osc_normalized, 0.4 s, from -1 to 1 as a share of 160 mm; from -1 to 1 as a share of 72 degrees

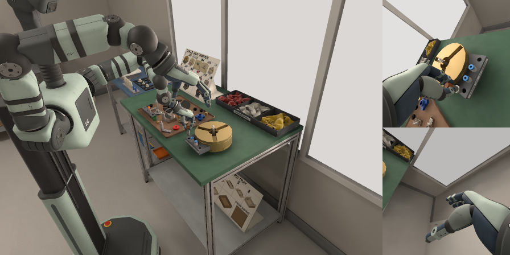R 525 -251 457, 0 0 -100, 100 0 0, 81, tips 13 -10 103, 18 89 104, 3 89 105, -11 90 102. L 515 154 114, -1 -1 -100, -99 -14 1, 4, tips 13 -30 104, 20 -45 106, 5 -47 105, -8 -36 46. Base. Camera 515 -851 762, 1 84 -54, 100 -6 -7

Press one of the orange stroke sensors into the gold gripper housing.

[0.000, 0.005, 0.001, 0.000, 0.000, 0.000, -1.00, 0.000, 0.000, 0.000, 0.000, 0.000, 0.000, 0.000, 0.000, 0.000, 0.000, 0.000, 0.000, 0.002, 0.000, -0.064, 0.000, 0.000, 0.000, 1.00, -0.003, 0.027, 0.008, 0.004, -0.008, 0.002, 0.002, -0.010, 0.009, 0.000, 0.000, 0.000, 0.000, 0.000, 0.000]
